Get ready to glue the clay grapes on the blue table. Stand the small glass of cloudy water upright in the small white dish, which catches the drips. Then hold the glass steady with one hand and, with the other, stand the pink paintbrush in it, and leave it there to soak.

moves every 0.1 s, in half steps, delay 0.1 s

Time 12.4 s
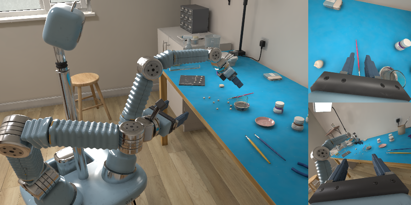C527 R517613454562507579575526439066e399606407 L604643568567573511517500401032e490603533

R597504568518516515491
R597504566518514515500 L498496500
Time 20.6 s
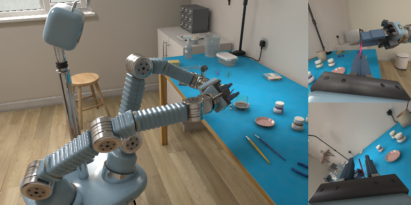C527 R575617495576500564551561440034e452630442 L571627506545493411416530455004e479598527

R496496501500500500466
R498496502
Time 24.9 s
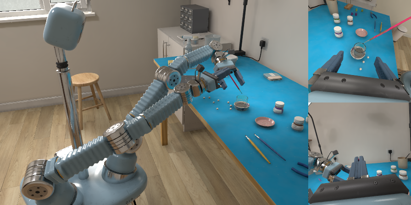C527 R577607526587474541542499409002e460646460 L593637550531558424408500462093e511622549

R495498503498500498500
hold
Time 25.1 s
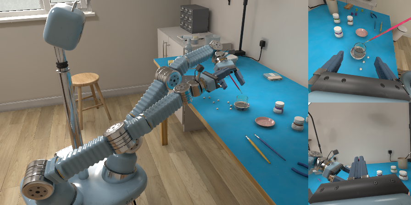C527 R576607526587474541542498409002e461646460 L593637550531558424408500462093e511622549

L498498500
hold
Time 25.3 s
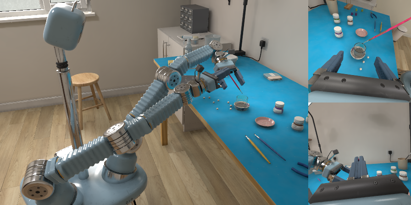C527 R577607526587473541542498409002e461647460 L593637550531557424408500462093e511622549

L498496498500500500493
L499500494
L502506486500500500486
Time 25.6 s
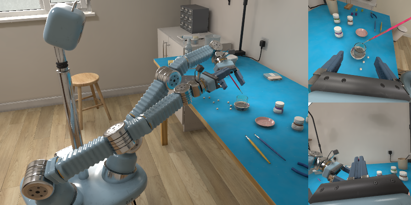C527 R577607526587473541542498409002e461647460 L593637550531557424408500462088e511622549

L509518471
L515530456
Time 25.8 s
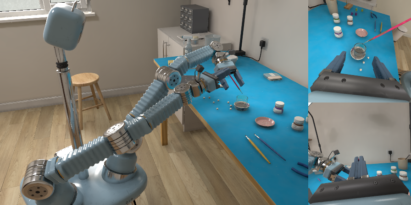C527 R577607526587473541542498409002e461647460 L593638549531557424408500462074e511622548

L519538446
L519538446
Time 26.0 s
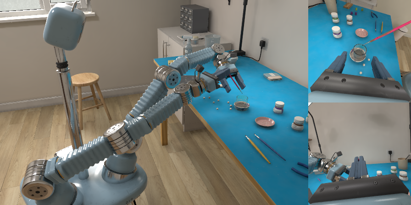C527 R576607526587473541542498409002e461647460 L595641545531557424408500462074e510620546

L515530454
L512522465500498500497
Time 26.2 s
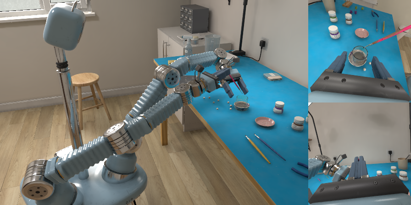C527 R577607526587473541542498409002e461647460 L597645539531557424408500462074e510618543

L508514477500498500497
L504508485
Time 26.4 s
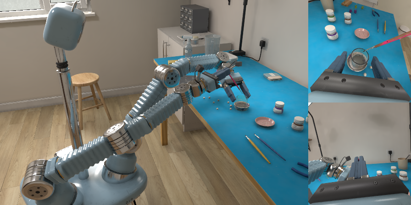C527 R577607526587473541542498409002e461647460 L599648536532557424408500461071e509617542

L502504488
L499500494
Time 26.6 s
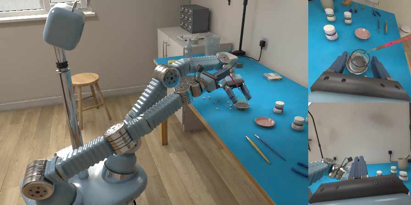C527 R576607526587473541542498409002e461647460 L600650534532557425408500461071e509617542

hold
L498496502500500500471
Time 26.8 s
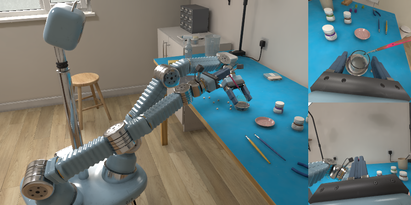C527 R576607526587473541542498409002e461647460 L600650533532557425408500461071e509617541

hold
hold
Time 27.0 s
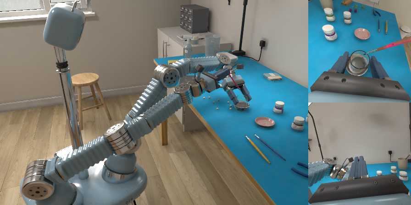C527 R576607526587473541542498409002e461647460 L600650533532557425408500461058e509617541

hold
L498496500
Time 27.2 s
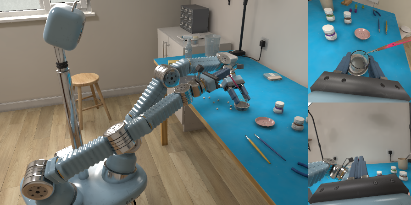C527 R576607526587473541542498409002e461647460 L600650533532557425408500461051e509617541

hold
hold
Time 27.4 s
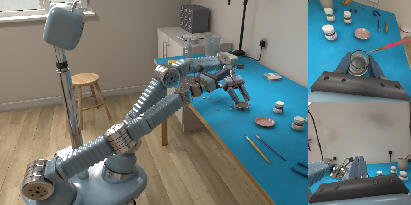C527 R576607526587473541542498409002e461647460 L600650533532557425408500461050e509617541

R496500501499500504500
R496506501497500508500
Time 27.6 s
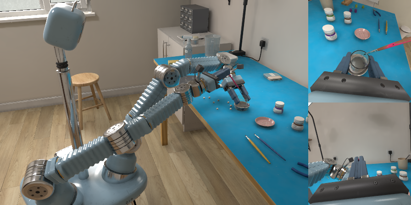C527 R577607526587473541542498409002e461647460 L600650533532557425408500461050e509617541

R498520502494500513500
R502534500494502515500
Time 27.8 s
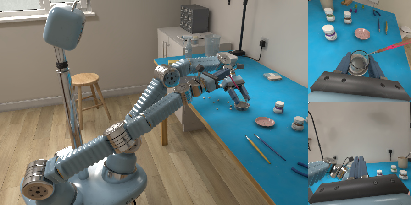C527 R577608527588475542542498409002e460645461 L600650533532557425408500461050e509617541

R508544501494502511500
R510546504
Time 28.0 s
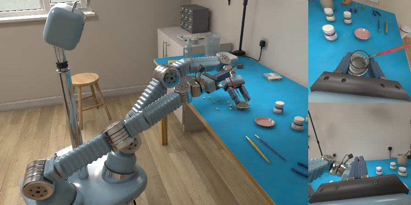C527 R577611527589481542542498409002e459643461 L600650533532557425408500461050e509617541

R509540506
R506530503
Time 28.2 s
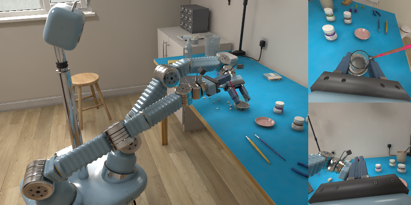C527 R579616527589483542542498409002e460645461 L600650533532557425408500461050e509617541

R502520502
R500516500
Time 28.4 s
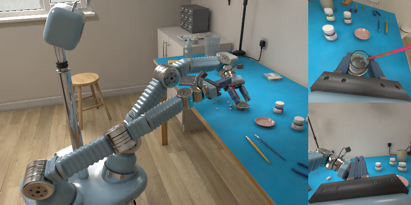C527 R580619528589483541542498409002e461648462 L600650533532557425408500461050e509617541

R498510502
hold
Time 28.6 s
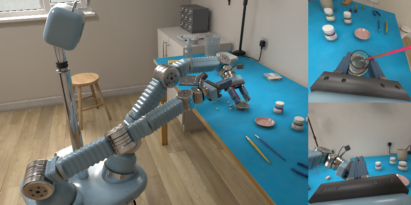C527 R580621528589483541542498409002e461649462 L600650533532557425408500461050e509617541

hold
hold
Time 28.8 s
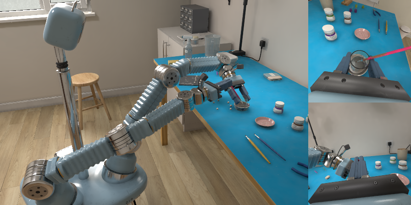C527 R581622528589483541542498409002e462649462 L600650533532557425408500461050e509617541

R498504502
R499508504
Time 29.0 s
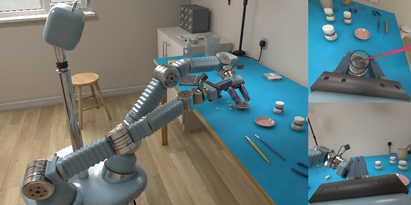C527 R581622528589483541542498409002e462649462 L600650533532557425408500461050e509617541

R501512506
R501510504
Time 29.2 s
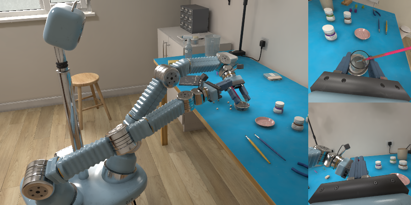C527 R581623528589483541542497409002e462650463 L600650533532557425408500461050e509617541

R499508504
R498502502
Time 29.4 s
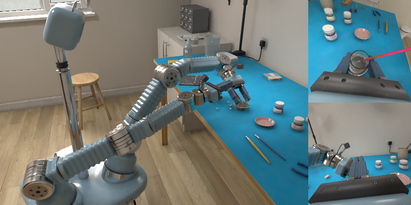C527 R582624529589483542542498409002e462651464 L600650533532557425408500461050e509617541

hold
R496498499
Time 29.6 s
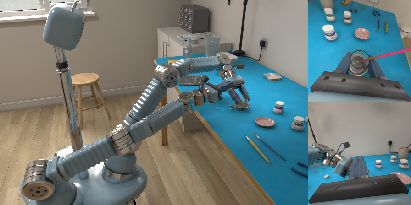C527 R582624529589483541542498409002e462652465 L600650533532557425408500461050e509617541

hold
hold
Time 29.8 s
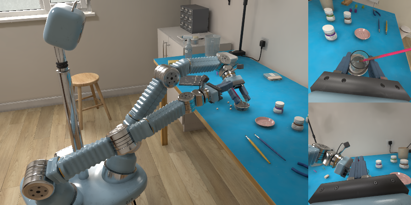C527 R582624529589483542542498409002e462652465 L600650533532557425408500461050e509617541

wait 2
R494498499
hold
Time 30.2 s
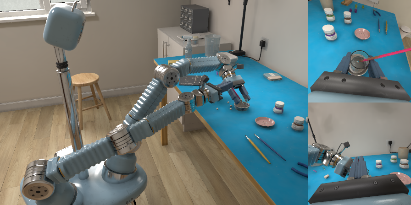C527 R582624529589483542542498409002e462652465 L600650533532557425408500461050e509617541

R494498497
hold
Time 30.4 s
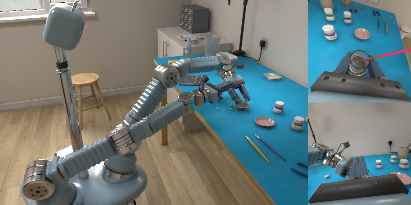C527 R582624529589483542542498409002e462652465 L600650533532557425408500461050e509617541

hold
hold
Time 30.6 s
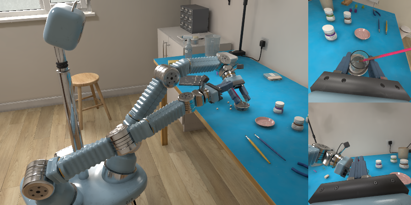C527 R582624529589483542542498409002e462651464 L600650533532557425408500461050e509617541

R494498501500500500528
hold
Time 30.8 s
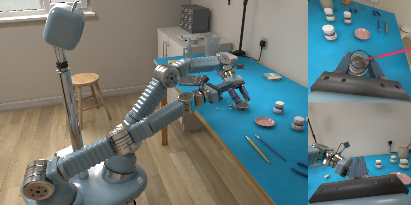C527 R582624529589483542542498409002e462651464 L600650533532557425408500461050e509617541

hold
hold
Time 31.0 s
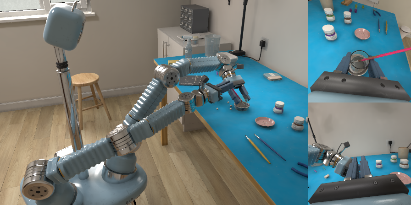C527 R582625529589483542542498409019e462651464 L600650533532557425408500461050e509617541

R494498497
R485502494
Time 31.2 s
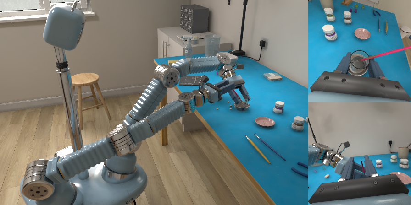C527 R582625529589483542542498409030e462651464 L600650533532557425408500461050e509617541

R470502487
R445502475
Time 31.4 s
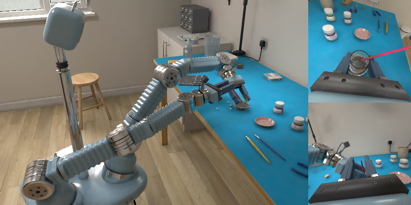C527 R581625529589483542542498409030e462651461 L600650533532557425408500461050e509617541

R422500465
R411494460
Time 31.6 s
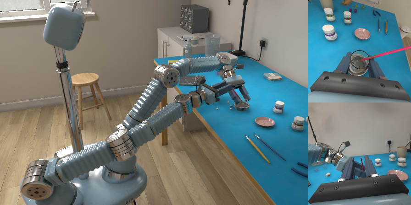C527 R577625527590483541542498409030e463650452 L600650533532557425408500461050e509617541

R413490462
R434490471
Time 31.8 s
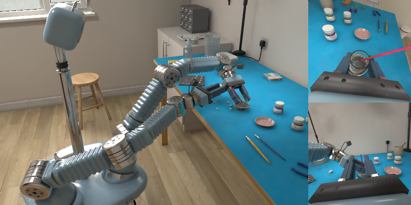C527 R568625522589483541542498409030e462647439 L600650533532557425408500461050e509617541

R458494481 L498496500500500498531
R479496493
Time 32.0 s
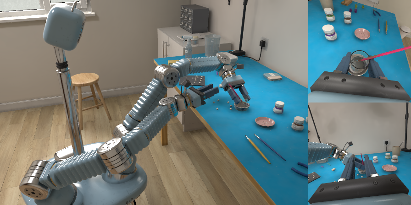C527 R561624519589483541542498409030e460645431 L600650533532557425408500461050e509617541

L495494503
L492486513
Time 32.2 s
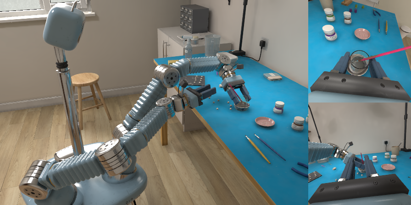C527 R558624518589483542542498409030e459644429 L600650533532557425408500461066e509617541

R498496498 L485474528
L474452549
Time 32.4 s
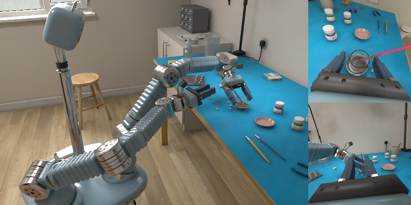C527 R558624518589483542542498409030e459644429 L599649534532557425408500461081e509617542

L463432565
L456420570
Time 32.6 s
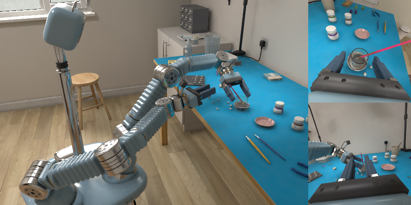C527 R558624518589483542542498409030e459644429 L598646538532557425408500461081e509617543

L455418564
L462434547
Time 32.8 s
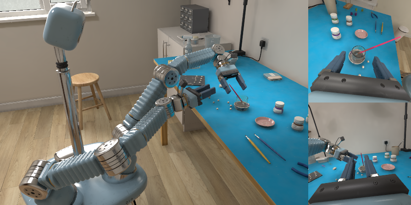C527 R558624518589483542542498409030e459644429 L594638545532557425408501461081e509619545

L473456528
L486474514
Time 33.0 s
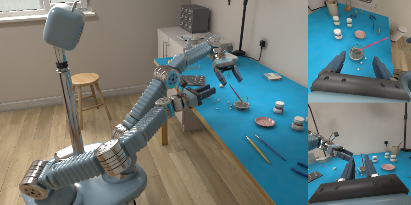C527 R558624518589483542542498409030e459644429 L590631551532558425408501461081e510621548

L493486505
L496492501
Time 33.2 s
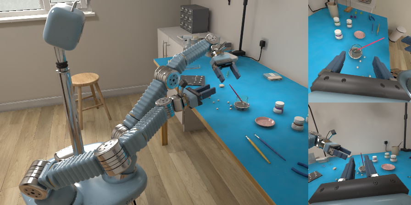C527 R558624518589483542542498409030e459644429 L588629552532558425408500461081e510622550

hold
hold
hold
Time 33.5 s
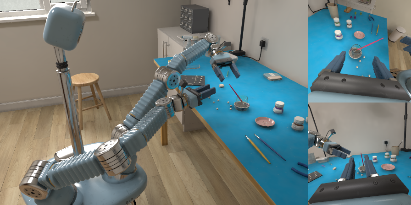C527 R558624518589483542542498409030e459644429 L588628553532557425408500461081e510623550

hold
hold
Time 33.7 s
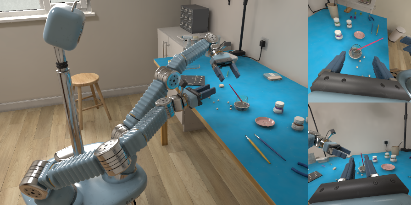C527 R558624518589483542542498409030e459644429 L588628553532557425408500461081e510623550

R498496502
hold
hold
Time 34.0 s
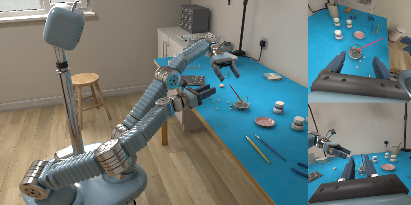C527 R558624518589483542542498409030e459644429 L588628553532557425408500461081e510623550

R498496500
hold
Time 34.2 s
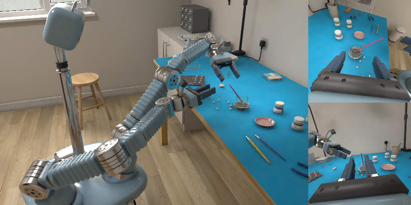C527 R558624518589483542542498409030e459644429 L588628553532557425408500461081e510623550

hold
hold
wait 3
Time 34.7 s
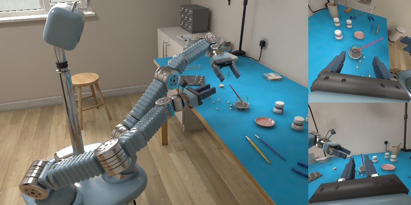C527 R558624518589483542542498409030e459644429 L588628553532557425408500461081e510623550

hold
hold
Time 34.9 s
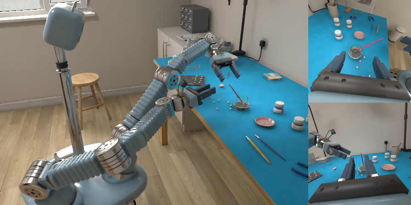C527 R558624518589483542542498409030e459644429 L588628553532557425408500461081e510623550

hold
hold
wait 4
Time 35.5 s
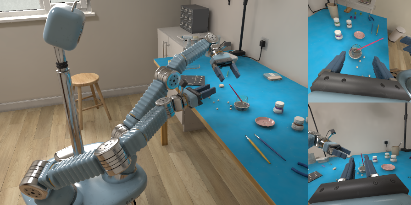C527 R558624518589483542542498409030e459644429 L588628553532557425408500461081e510623550

done
